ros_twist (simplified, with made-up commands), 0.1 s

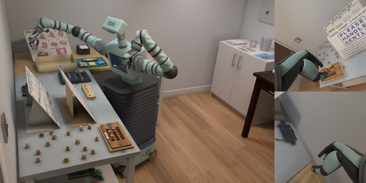R 533 -581 265, 0 -1 -100, 100 -6 0, 19, tips 13 17 104, 13 61 105, 6 37 62. L 400 400 362, 1 0 -100, -100 0 -1, 10, tips 13 -23 105, 13 -56 106, 6 -36 62. Base. Camera 1427 1553 970, -63 -64 -44, -73 68 5

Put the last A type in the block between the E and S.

right_twist: {linear: {x: 0.091, y: 0.219, z: -0.162}, angular: {x: 0.03, y: 0.04, z: 0.82}}
right_gripper: {position: 0.019}
right_thumb: {thumb_x: 0.000, thumb_y: 0.000, thumb_z: 0.000}
right_index: {index_x: 0.000, index_y: 0.000, index_z: 0.000}
right_middle: {middle_x: 0.000, middle_y: 0.000, middle_z: 0.000}
left_twist: {linear: {x: 0.000, y: 0.000, z: 0.000}, angular: {x: 0.00, y: 0.00, z: 0.00}}
left_gripper: {position: 0.011}
left_thumb: {thumb_x: 0.000, thumb_y: 0.000, thumb_z: 0.000}
left_index: {index_x: 0.000, index_y: 0.000, index_z: 0.000}
left_middle: {middle_x: 0.000, middle_y: 0.000, middle_z: 0.000}
cmd_vel: {linear: {x: 0.000, y: 0.000}, angular: {z: 0.00}}
